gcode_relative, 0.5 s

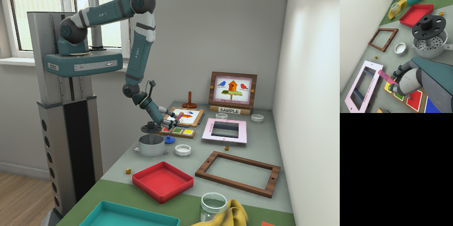R 439 248 79, 36 86 -36, 62 -51 -60, 10, tips 15 34 125, 24 58 125, 6 59 125. Base. Camera 1226 -539 507, -68 65 -34, 69 72 0

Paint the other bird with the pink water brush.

G91 G1 X7.0 Y-19.5 Z-0.1 A-0.1 B0.0 C-2.5 S0.0
